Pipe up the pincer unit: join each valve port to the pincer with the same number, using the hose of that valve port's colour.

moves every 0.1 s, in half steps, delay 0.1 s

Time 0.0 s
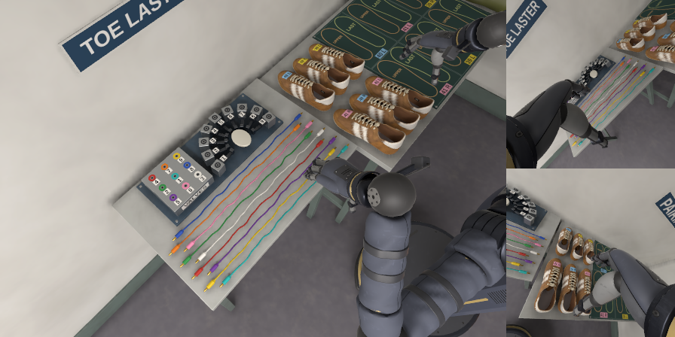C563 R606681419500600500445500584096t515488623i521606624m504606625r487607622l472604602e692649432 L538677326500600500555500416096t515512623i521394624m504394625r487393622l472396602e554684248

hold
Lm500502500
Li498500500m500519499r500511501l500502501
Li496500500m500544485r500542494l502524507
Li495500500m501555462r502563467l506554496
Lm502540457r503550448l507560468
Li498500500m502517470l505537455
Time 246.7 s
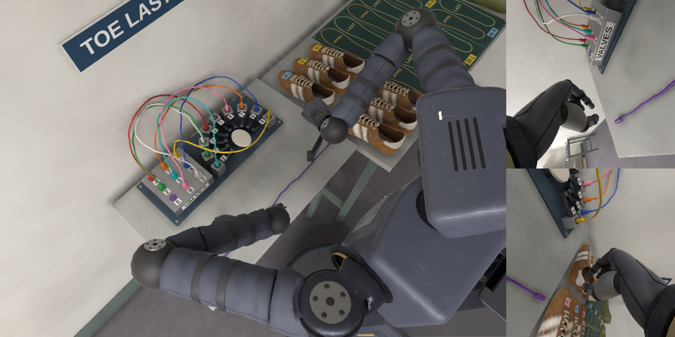C563 R545731410544575550426499567005t515533624i515561625m506544574r490540566l479539559e591648419 L465739308455574449579506439004t515467624i516439625m506457574r490460566l479461560e445664281

R527596450520500482500e420598465 L515556489476508509500e531532563
R518600458514500487500e439596460 L512560492483506506500e527544538
R509574472507500492500e466568470 L506546495490504502500e517534518
R505534487e487530486 L503520496
R501506497
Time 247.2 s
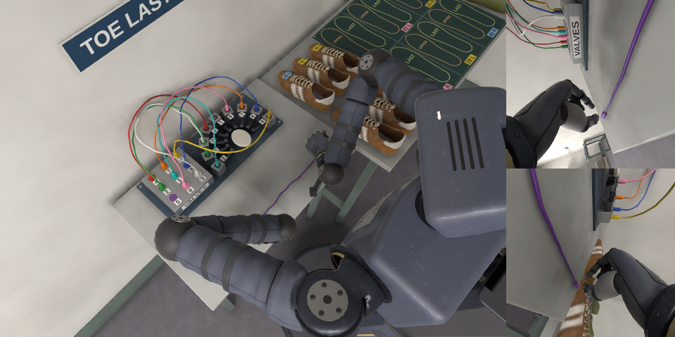C563 R551752400553561559426500567005t515533624i515561625m506544574r490540566l479539559e573671411 L467752306448561441575500434004t515467624i516439625m506457574r490460566l479461560e452671295

hold
L501500502
R504512505 L496514497502502499500
R511530510498498501500 L490534489503506501500
R516534515 L486538484
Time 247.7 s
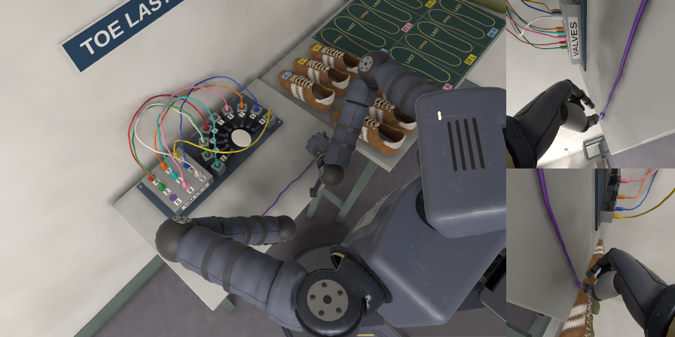C563 R552755400553561559426500567005t515533624i515561625m506544574r490540566l479539559e573672410 L466754305447562442574500433004t515467624i516439625m506457574r490460566l479461560e452672295

R515526513 L487528486500502500500
R511516510 L490516489
R505508506 L494508492
R502502504
R501500502500498500500
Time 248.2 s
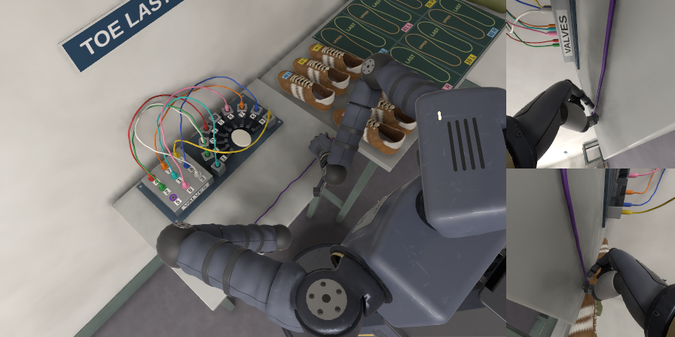C563 R554760403552562559425500566005t515533624i515561625m506544574r490540566l479539559e576675411 L464760302446562443573500432004t515467624i516439625m506457574r490460566l479461560e452675293

hold
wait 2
R500502500t500504500i500496500 L500502500t500495500i500504500
L500504500
R502502499t500504500i500495500 Lt500495500i500505500
Rt500504500i500495500 Lt500496500i501506500
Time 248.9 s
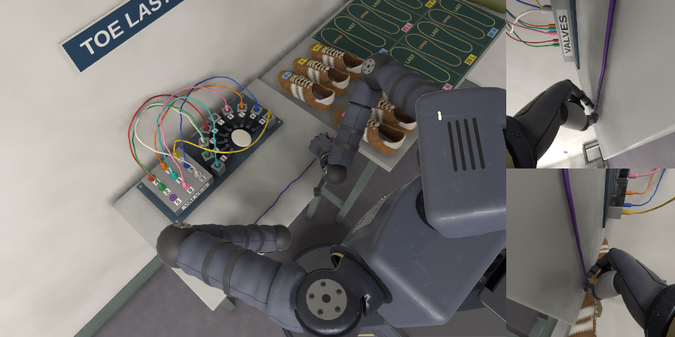C563 R554760403551562559424500566000t515536624i516558626m506544574r490540566l479539559e576675411 L464760302446562443573501432000t515463624i516441626m506457574r490460566l479461560e452675293

Rt500504500i501495500 Lt500496500i501507500
R500502500t500504500i501493499 Lt500496500i501508499
Rt500505500i501493499 Lt500494500i501509498
Rt500507499i501492498 Lt500493499i501510497
Rt500507499i501492498 Lt500494499i501506498
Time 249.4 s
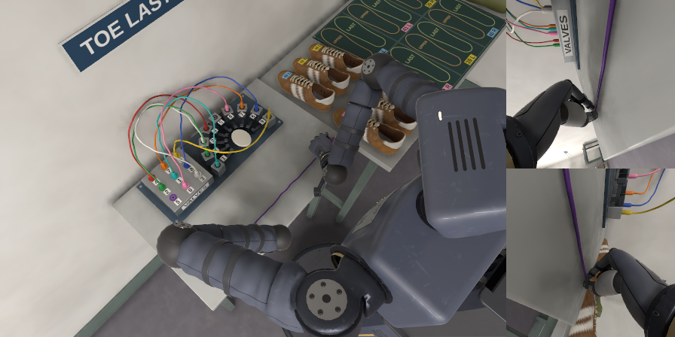C563 R554760403551562559424500566000t515539625i516555626m506544574r490540566l479539559e576675411 L464760302446562443573501432000t515460625i516444627m506457574r490460566l479461560e453675293

Rt500507497i501491497 Lt501491496i502514495r500500499l500500499
Rt501515494i503483494m500500498r500500497l500500498 Lt502483493i504523492m500500497r500500497l501500497
Rt503523490i505475489m500500497 Lt503477490i506530488
Rt503525490i505474489m500500497r500500497l501500497 Lm500500497r500500497l501499497
Rm500500497r500500497 Lm501500497r500500497l501500498
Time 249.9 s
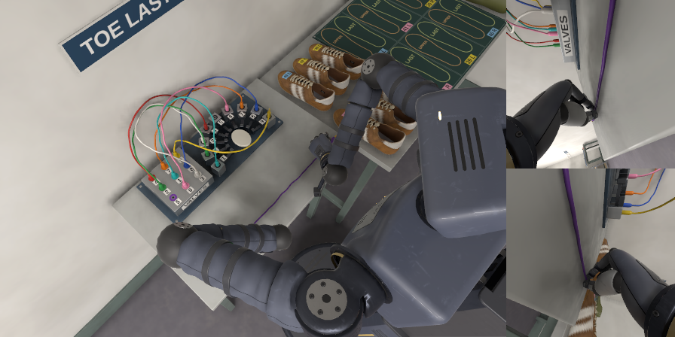C563 R554760403551562559424500566000t515539625i516554626m506544572r490540564l478539558e576675411 L464760302446562443573501432000t515460625i516445627m506457572r490460563l479461557e452675293

Rm500500497r500500497l501501498 Lm501500497l500500498
Rm500500497r500500497l500500498 Lm500500497r500500497l500500498
R500500500m500500497r500500497l500500498 L501502497m500500497l500500498
R497476499487502501500m500500497l500500498 L496480497503500488500m500500497r500499497l500499498e482466484
R491446500473502504500m500500497r500501497l500501498 L493448499507498472500m500500497l500499498e462422461
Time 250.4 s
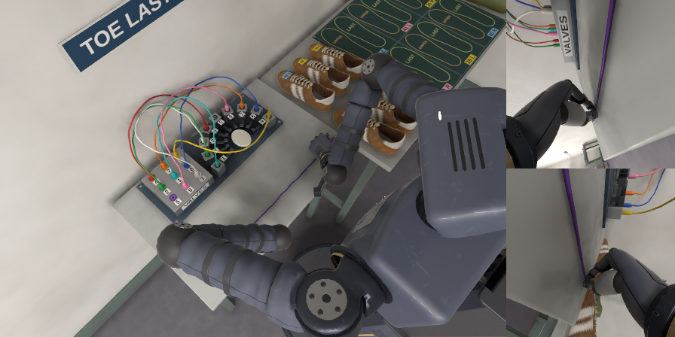C563 R554760403551562559424500566000t515539625i516554626m506544568r491540560l479540554e576675411 L464760302446562443573501432000t515460625i516445626m506457567r490460559l479460554e452675293

R482426500466502507500t502524490i504477490m500500497l500501498e571432538 L486428502511498466500t502478491i504525490l500499498e450410417
R474422497464504508500t502522491i504479491m500500497l500501498 L482424504512496464500t502481493i504522492m500499498r499499498e455424380
R470420497464504508500t501518493i503482493m500501498r499501499 L478420506512496464500t502482493i504521492l500499499e469442358
R463418497464504508500t501514495i502486495l500501499 L476418509511494466500t501487495i502515495r500499499l500499499e483456360
R463412497464506508500r499501499 L479412512511494466500m500499499r500498499
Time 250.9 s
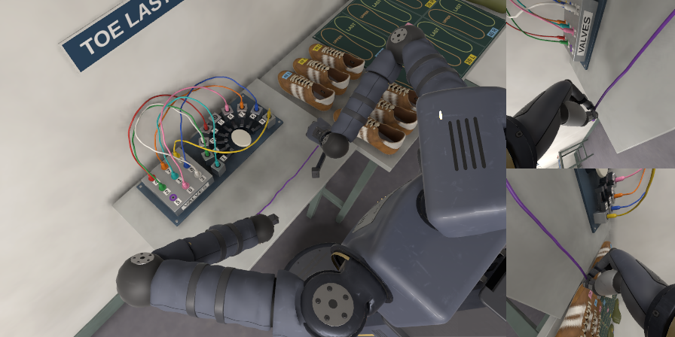C563 R549742402549579537426515565000t515539625i516554626m506544563r490541557l478541551e591658419 L461743304469580448572485433000t515460625i516445626m507456563r490458556l478459551e442656268

R468406497466508507500r500502499 L485404516511494466500
R471404500467510509500 L490400520513492467500
R472408497467510509500 L491406519513490467500
R469416495466510512500e534462497 L490414516513488467500
R467426491467512513500 L489426514516488468500
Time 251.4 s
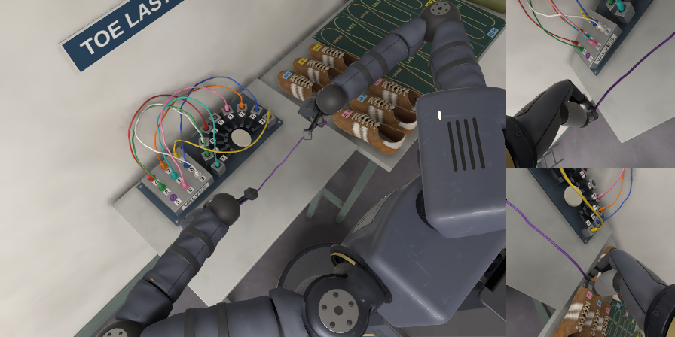C563 R540718400543590506429530563000t515539625i516554626m506545563r490543556l478542551e604643420 L458718308499590457570470435000t516461625i517446626m507455563r490457555l478458551e443644242

R466442489469512514500 L486442513517486470500
R467458487470514516500 L488456512518486472500
R467466487472514520500 L490464511521486475500
R467470487474514521500 L493470512524486476500
R469474486475514523500 L494474511525486477500
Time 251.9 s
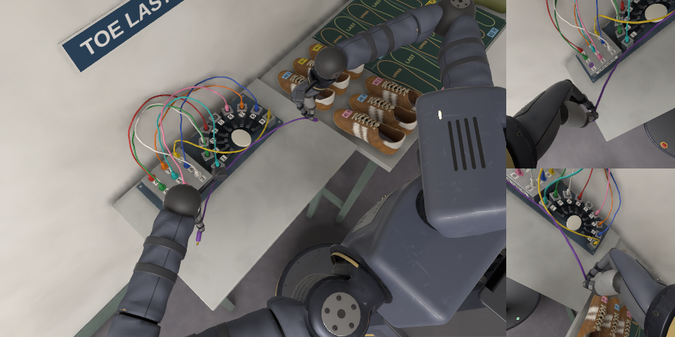C563 R530703396528593475431538561000t515539625i516554626m506545563r490543556l478542551e610640420 L456703312528593475568462438000t516461625i517446626m507455563r490457555l478458551e448642229

R471476485475514523500 L496478511525486477500
R476480482475514523500 L499482512527486477500
R478484482476514524500 L503484512527486477500
R481488482474514525500e531512496 L507486510526484479500
R483490482474514525500 L508490512526484479500
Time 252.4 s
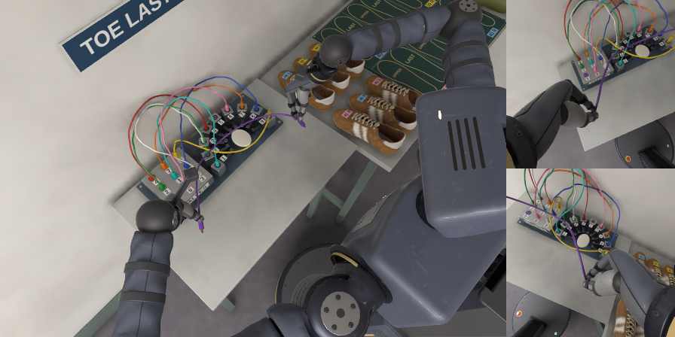C563 R521697390504588452431537562000t515539625i516554626m506545563r490543556l478542551e616644420 L456697317549587502568462437000t516461625i517446626m507455563r490457555l478458551e452645219

R483494483477514526500 L510494511528486480500
R483498483479514525500 L510498511528488480500
R490500487486508518500 L508500507518492487500
R496500495494504507500
hold
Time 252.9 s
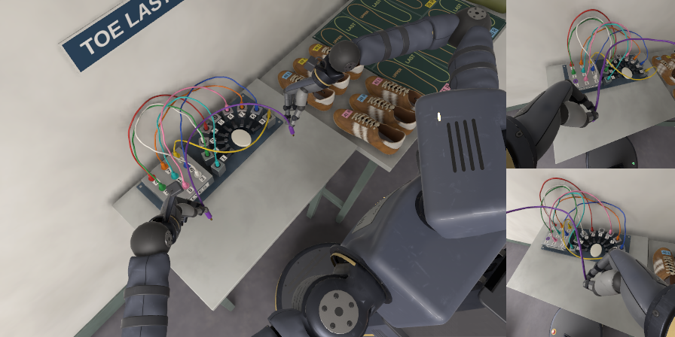C563 R516695385480575437430534563000t515539625i516554626m506545563r490543556l478542551e623648418 L459695321561574527570465437000t516461625i517446626m507455563r490457555l478458551e457649212

L500502500500500500500
hold
hold
hold
hold
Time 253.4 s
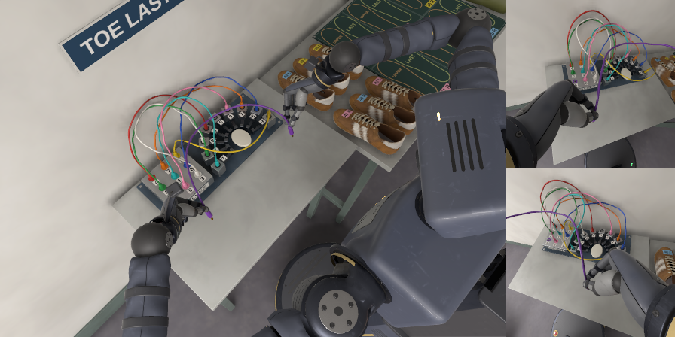C563 R516695385479574436430534563000t515539625i516554626m506545563r490543556l478542551e623648418 L459695321562574528570465437000t516461625i517446626m507455563r490457555l478458551e457649211

hold
hold
hold
hold
hold
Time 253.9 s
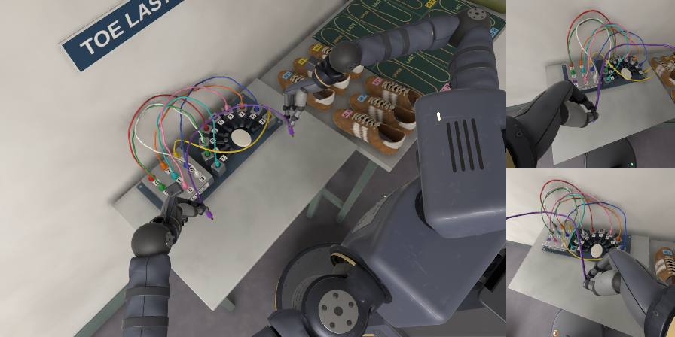C563 R516695385479574436430534563000t515539625i516554626m506545563r490543556l478542551e623648418 L459695321562574527570465437000t516461625i517446626m507455563r490457555l478458551e457649211

hold
hold
hold
hold
hold
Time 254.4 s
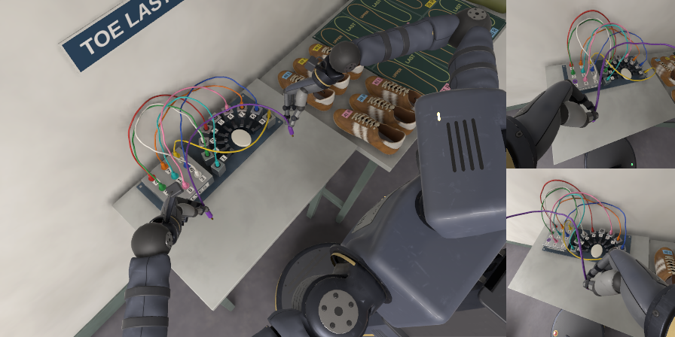C563 R516695385479574436430534563000t515539625i516554626m506545563r490543556l478542551e623648418 L459695321562574527570465437000t516461625i517446626m507455563r490457555l478458551e457649211

hold
hold
hold
hold
hold
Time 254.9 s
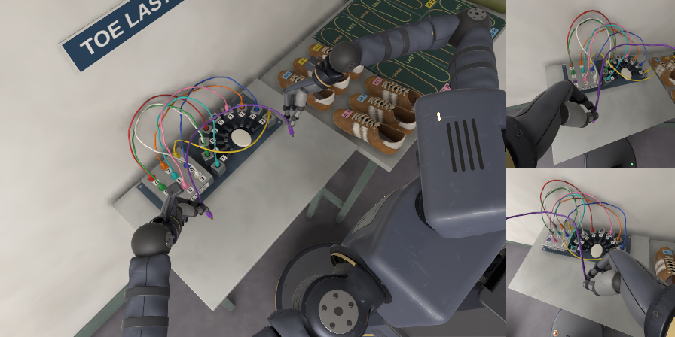C563 R516695385479574436430534563000t515539625i516554626m506545563r490543556l478542551e623648418 L459695321562574527570465437000t516461625i517446626m507455563r490457555l478458551e457649211

hold
hold
hold
hold
hold
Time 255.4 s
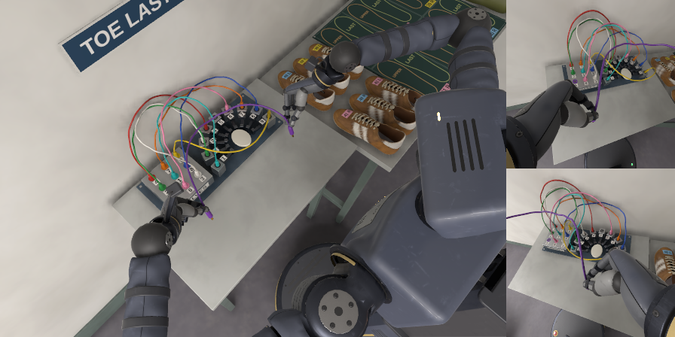C563 R516695385479574436430534563000t515539625i516554626m506545563r490543556l478542551e623648418 L459695321562574527570465437000t516461625i517446626m507455563r490457555l478458551e457649211

hold
hold
hold
hold
hold
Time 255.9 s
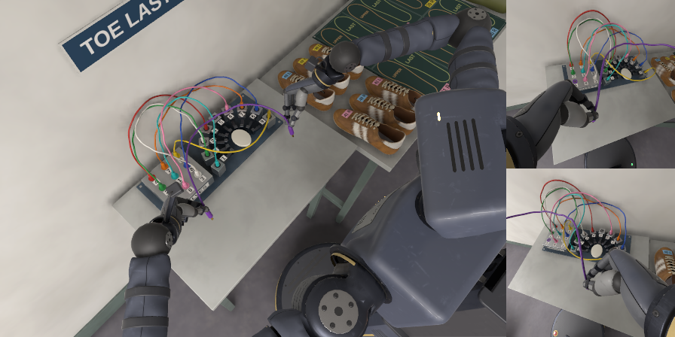C563 R516695385479574436430534563000t515539625i516554626m506545563r490543556l478542551e623648418 L459695321562574527570465437000t516461625i517446626m507455563r490457555l478458551e457649211

hold
hold
hold
hold
hold
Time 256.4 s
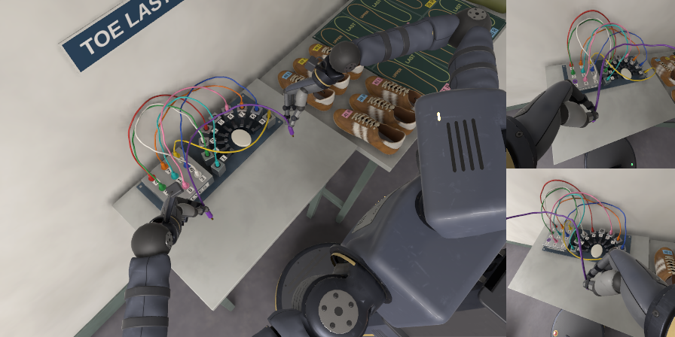C563 R516695385479574436430534563000t515539625i516554626m506545563r490543556l478542551e623648418 L459695321562574527570465437000t516461625i517446626m507455563r490457555l478458551e457649211

hold
hold
hold
hold
hold
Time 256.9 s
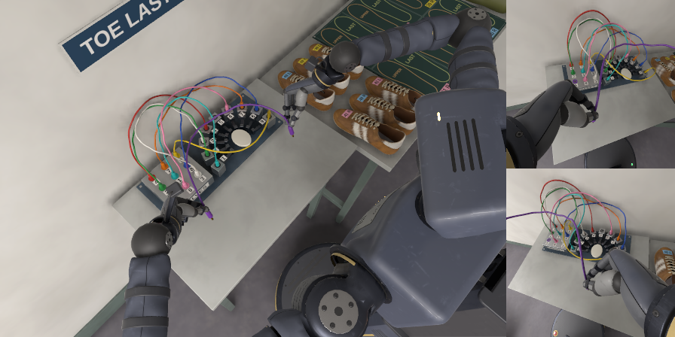C563 R516695385479574436430534563000t515539625i516554626m506545563r490543556l478542551e623648418 L459695321562574527570465437000t516461625i517446626m507455563r490457555l478458551e457649211

hold
R487500510504514500500 L492500506504494503500
R472500520508528503500 L484500512506486508500
R463500524511534504500 L479502516507484510500
R461502525511536504500 L477502517505484511500
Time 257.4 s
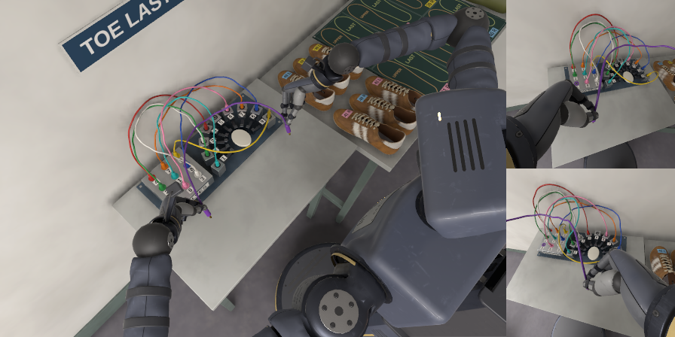C563 R513695388472576441437532571000t515539625i516554626m506545563r490543556l478542551e621648419 L457695322558575532574469440000t516461625i517446626m507455563r490457555l478458551e457649211

R460504528511536504500t501515495i503485495 L477504517505486511500
R458506528511536504500t501514495i502486495 L477506517508486512500
R456506529512536503500 L478508519508484512500e495494509
R454508528512536503500 L476508520507484510500e493494512
R450510530511534504500t501515495 L472508520507484510500e492496515
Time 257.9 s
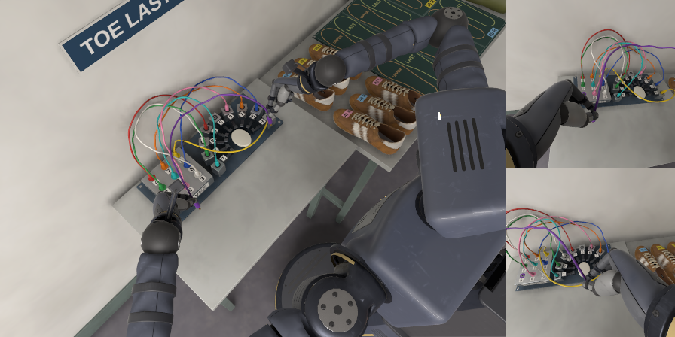C563 R501696396453580462463522590000t515537625i516552626m506545563r490543556l478542551e608649420 L450697327545578544584480450000t516461625i517446626m507455563r490457555l478458551e456649213

R447514533511534504500t501518494i503486495 L468514522505484511500
R444520537511536504500t501515495i502488496 L467520524505484511500
R441530539511536504500t501517495i502487495 L468530526505484511500
R437538540510532502500e419516483 L466538527507486510500
R437544540510528502500t501519494i503485494e421520477 L466544527506488508500
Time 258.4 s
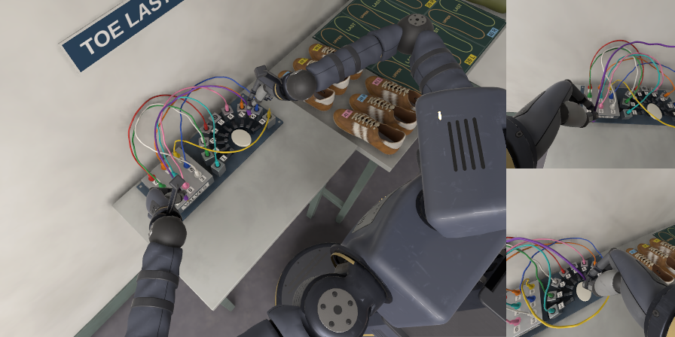C563 R484703407442580489497511599000t515538626i516553626m506545563r490543556l478542551e584654418 L440702335529579554593492463000t516461625i517446626m507455563r490457555l478458551e451649221

R437546540510524502500t501520493i503482493e426524475 L464546526504490509500
R437548540508522503500t501523492i503480492e431532470 L464544528504490509500t500485495i502515495
R438548542506522504500t500525490i501478490e431534466 L466546527503490507500
R440548541505520502500t501527489i502475489e431532461 L466548527503490505500
R443556538507518501500t502526489e431534455 L467556524503492505500t501485495
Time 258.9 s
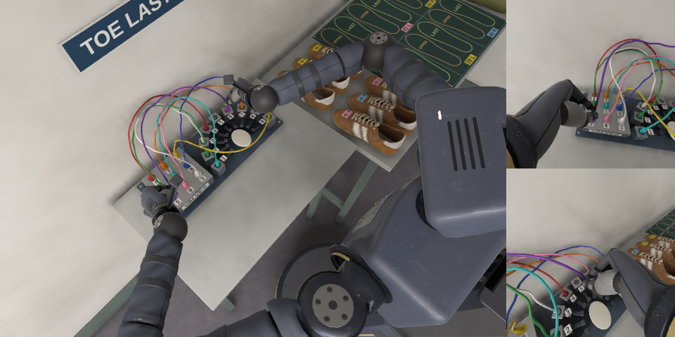C563 R468714418440579507517504599000t515539625i517554626m506545563r490543556l478542551e569660411 L431714342519578559596499471000t515461625i516446626m507455563r490457555l478458551e447652229

R445560534505516502500 L471560522505492506500t501486495i503514495
R457570527504514503500 L475568518504494505500e492532539
R470572521503510501500 L484570514502496504500t501484494i503516494
R485546511 L493544508t500485495i501515495
R497516504 Li500513495
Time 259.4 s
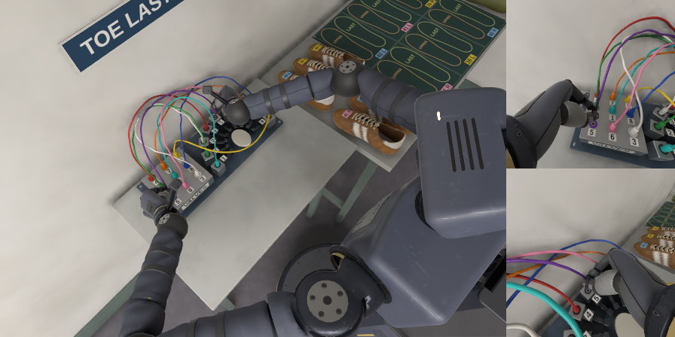C563 R455731427441578518530501595000t515539626i517553626m506545563r490543556l478542551e553671398 L423731348512577562597504476000t517462625i519447626m507455563r490457555l478458551e445661239

Rt502523491i504478491
Rt501516494i503485494 Lt500486496
R500500500t501514495i502487495
Ri502486495
hold
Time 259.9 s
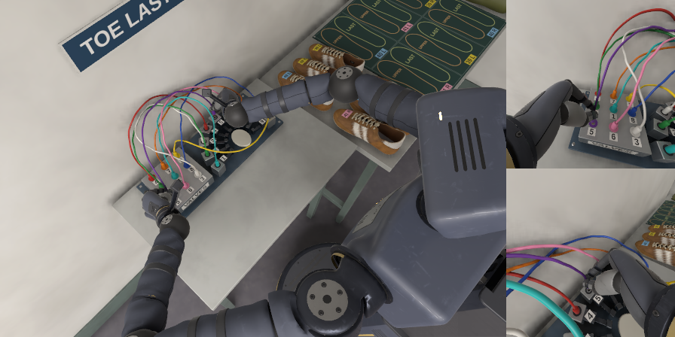C563 R455733428441578519530500595000t516539625i518555627m506545563r490543556l478542551e552672397 L423733348511577562597504477000t515460625i516444627m507455563r490457555l478458551e445662240

L500500500
hold
hold
hold
hold
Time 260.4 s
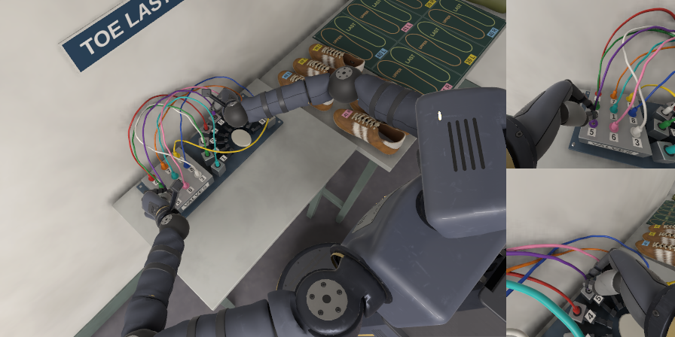C563 R455733428441578519530500595000t516539625i517555626m506545563r490543556l478542551e552672397 L423733348511577562597504477000t515459625i516444627m507455563r490457555l478458551e445662240

hold
hold
hold
hold
hold
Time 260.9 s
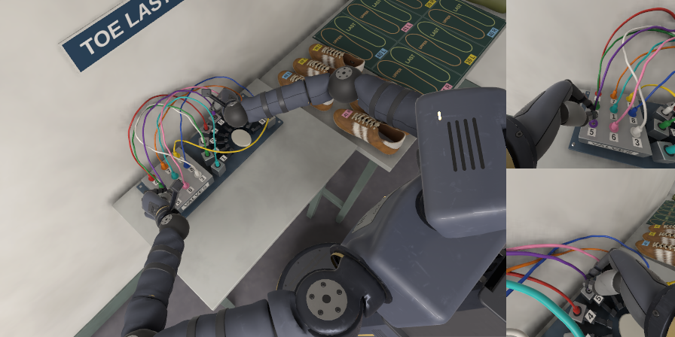C563 R455733428441578518530500595000t516539625i517555626m506545563r490543556l478542551e552672397 L423733348511577562597504477000t515459625i516444627m507455563r490457555l478458551e445662240

hold
R500500500 L499500503501500502500
R497502499 L498502505
R497504499 L498504505501500502500
R500506500 L499506503
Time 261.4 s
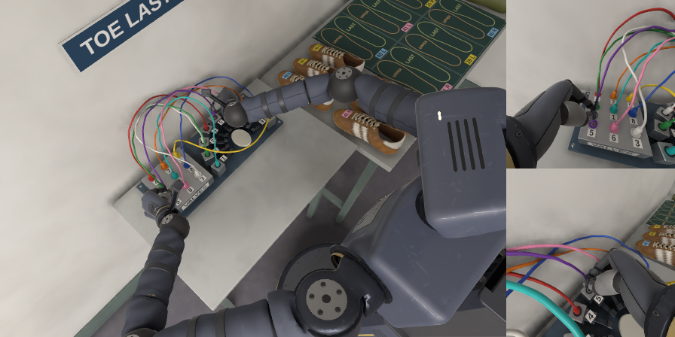C563 R454733428441578518530500595000t516539625i517555626m506545563r490543556l478542551e551672396 L423733348511577562597505477000t515459625i516444627m507455563r490457555l478458551e444663241

R503508501 L501508502
R502510499 L503508501
R502508499501500502500 L504508498503500505500
R504508498502500504500 L505508496504500509500
R507508497503500505500 L510508493508498516500
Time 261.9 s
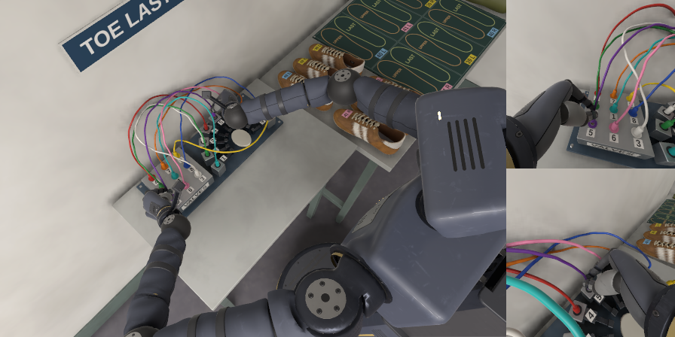C563 R454735428440578519530500595000t516539625i517555626m506545563r490543556l478542551e551673396 L423735349509577563597507477000t515459625i516444627m507455563r490457555l478458551e445665241

R507510497503500507500 L514508491509500520500t501486495i503518494
R506508499t501516495i502483494 L511508495509500514500t501484494i503521493
Rt501518494i503481493 Lt501481492i503523491
Rt501521493i503479492 L498506501500500500500t500479491i502524490
Rt501523491i502478491 Lt499476490i500526489
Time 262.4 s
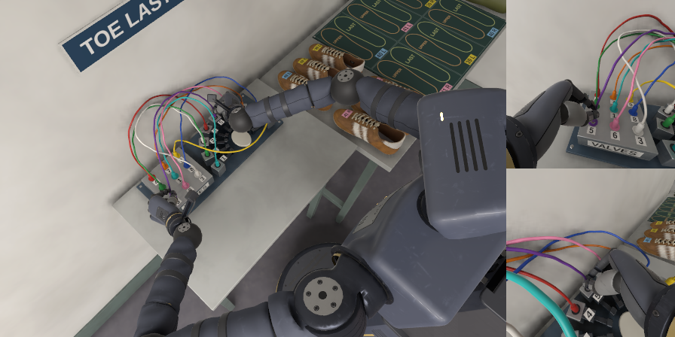C563 R456736427437575520530500595000t516539626i518554626m506545563r490543556l478542551e553675397 L425736347500573568595520478000t518460625i521445627m507455563r490457555l478458551e446670239

Rt499525489i500476489 L500504500i502527488
Rt500526489i502475489 Lt502475490
hold
hold
Rt502526489
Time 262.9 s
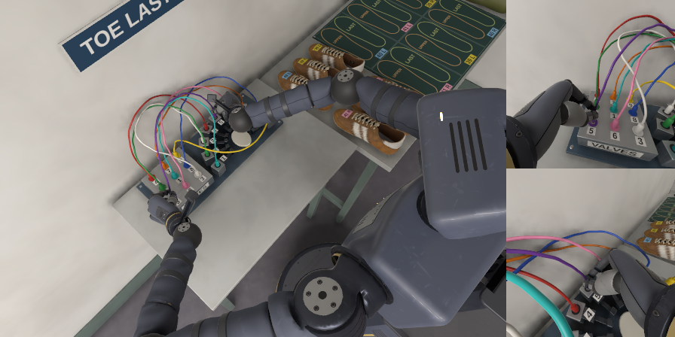C563 R456736427437575520530500595000t516539625i517554626m506545563r490543556l478542551e553675397 L425736348500573568595520478000t516460625i517446626m507455563r490457555l478458551e446670239

R499506503498500496500 L498506501496500500500
R495512504496500486500 L497510504486496502500
R494516505493500475500 L498516505474494506500
R491522504490500469500 L501520506468494506500e487486544
R493526503488500470500 L499522507469494505500e489488543
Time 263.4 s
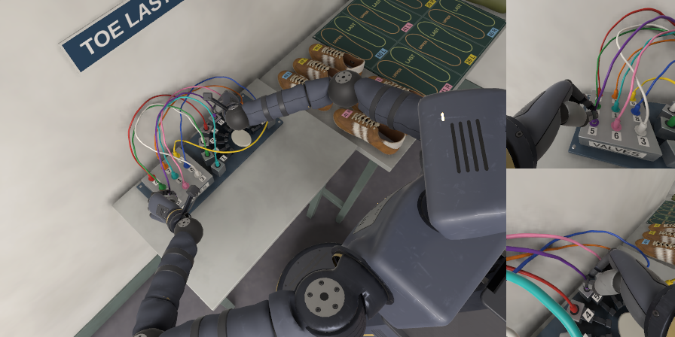C563 R455737427443580518530499595000t516539625i517553626m506545563r490543556l478542551e551674395 L425737348497579561595521478000t516460625i517446626m507455563r490457555l478458551e445669242

R496522500493500481500e477512469 L499520503479496503500e490496527
R499520498496500491500t502525490
Rt502524490i504476490 L497520499
Rt501522491i503479491
Rt502523491i504478491m500500501r500500501
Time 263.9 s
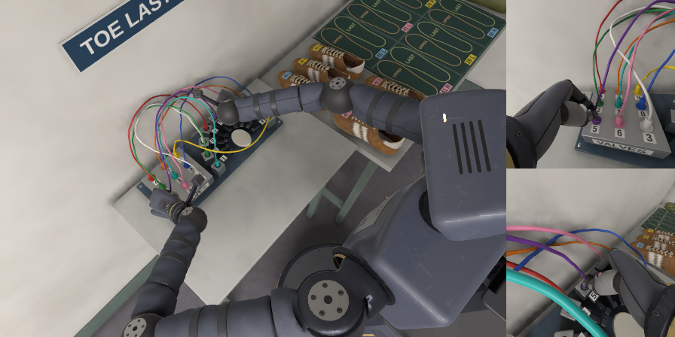C563 R455738428454588515530500595000t516539625i517553626m506545563r490543556l478542551e546674390 L425737348492586550595521478000t516460625i517446626m507455563r490457555l478458551e444667248

Rt502525490i504477490
R496522500t502526490i504475489 L498522501
R494530501t502526489r500500499 L496530502
R493538499m500500499 L495538504
R495546498t501520492i503480492e493528477 L495546503t501480492i503521491r500500501
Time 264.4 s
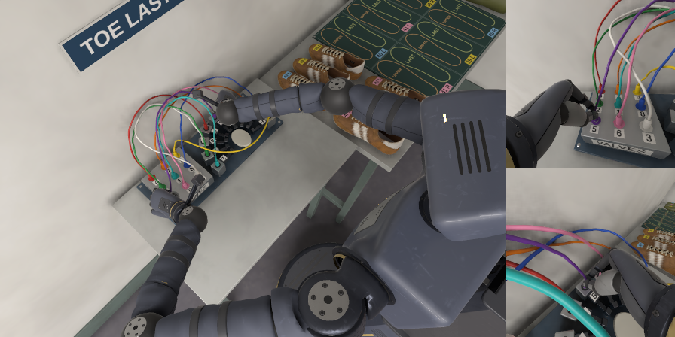C563 R455738428454588515530499595000t516539625i517553626m506545564r490543556l478542551e545675389 L425738348492586550595522478000t516460625i517446626m507455563r490457555l478458551e444667248

R496554497t500514495i502486495m500499501r500499501l501499501e493532477 L495552503t500486495i501515494m500500502r500501502l501501501
R497560499t500512496i501489496m500499503r500499503l501499503 L494554501t500490497i501512496m500501503r500501503l501501503
R494558501m500499504r500499504 L494558501m500501504r500501503l501501503
R494558501m500500504l500499503 L492558502m500501504r500501503l500501503
R494550501m500500503r500499502 L492550502
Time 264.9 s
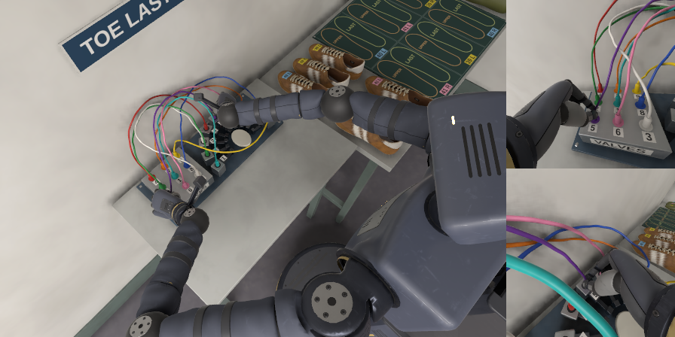C563 R455740427453587516530499595000t516539625i518554626m506544566r490542559l479541553e544678386 L425740349491585552595523479000t516459625i516444627m507456566r490458559l479459553e444669249

R495528503 L491526500m500500502r500501502
R495510503 L493508499
R496510502m500500501r500500501l501500501 L494508501m500500501l501500501
R498512501 L496510500
Rt500513496i501487496 Lt500490496i503515495
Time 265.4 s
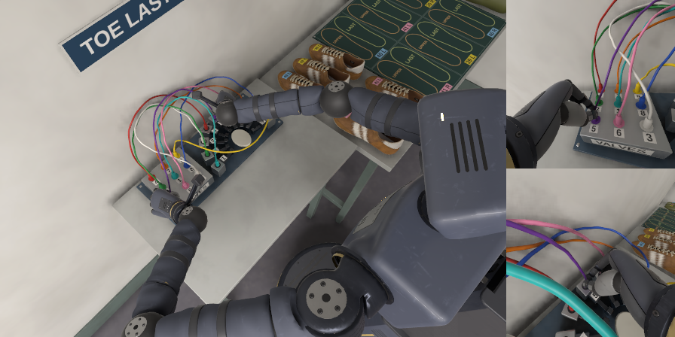C563 R455739427455588515530500595000t516539625i517554626m506544569r490541561l479540555e546677389 L425739349492586550595521478000t516459625i516444627m506456569r490459561l478460555e444668248

R498514501t501514495i502486495m500500499r500500499l500500499 Lt500489496i503517495m500500499r500500499
Rt501516495i503485495 Lt500488496i503518494l500500499
Rt501517494i503484494m500500498l500501499 Lt499486495i502518493
R498510501t500516495i501485495m500500499 L498508501t499487495i502517494
R497502499t499509497i499492497m500500502r500500501l500500501 L497500499t500494497i502510496m500500502r500500501l500500501e498492501
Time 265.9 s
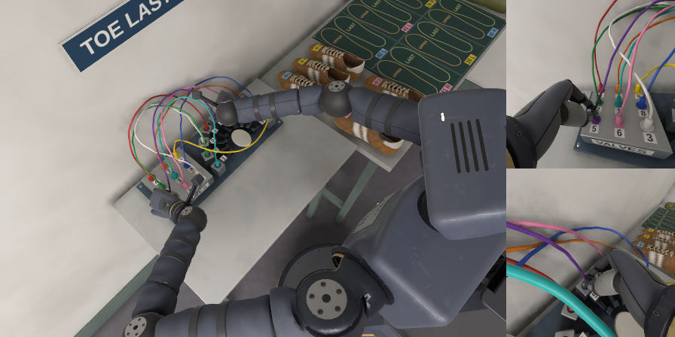C563 R455739427455588515530500595000t517538625i519553626m506544568r490541561l479540555e546677389 L425739349492587550595521478000t516459625i516444627m507456568r490459561l479460555e444668248

R499496498t499499499i499502499m500500505r500499504l501498503 L497496499t499504499i500500498m500500505r500500502l500500502e497488499
R502496499t500495499i499507499m500500506r500499505l500498503 L498496496t499508500i500495499m500500506
R512488497500498500500t500493499i499507499l500499503 L500490491t498508500r500500502l500500502
R535466490501492502500i499506499 L507480477503500496500r500500502
R554450484500488504500t500498500i500502500 L513472465504502494500r500500502l500500502
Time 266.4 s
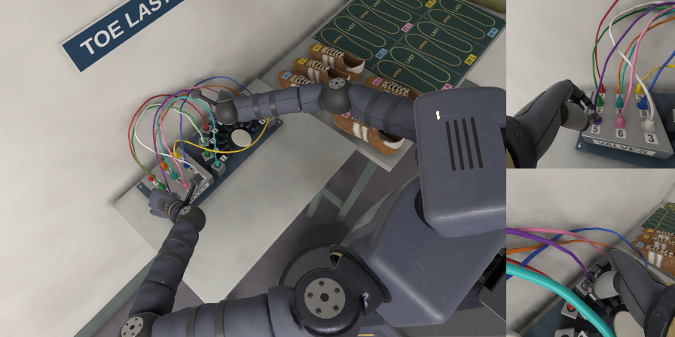C563 R456737427455588514530500596002t515535624i516559625m506544574r491540565l479538558e548676391 L424738348493587549596520478002t516466624i516441626m507456574r490459563l478460557e444666247

R566440480498482505500l500501501e587472578 L520468462504502494500t500500501r500500502
R569436477499476507500e594466573 L522468463505500491500
R571434473499472507500e601464565 L527470463506500489500t500499500r500501501
R572436471499472507500 L532470465506502489500l501501501
R574438470499472507500 L539472466507502490500r500500501
